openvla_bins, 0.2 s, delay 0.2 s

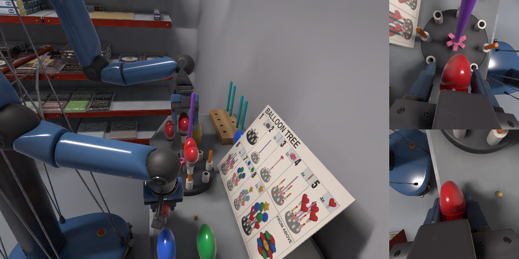R -89 214 679, -11 61 78, 99 -4 16, 40. L -34 -4 868, 1 99 13, -99 3 -17, 63. Base. Camera 622, 6 -85 -53

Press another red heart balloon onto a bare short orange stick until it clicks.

128 106 123 128 128 128 100 125 112 137 128 128 128 171 128 128 128
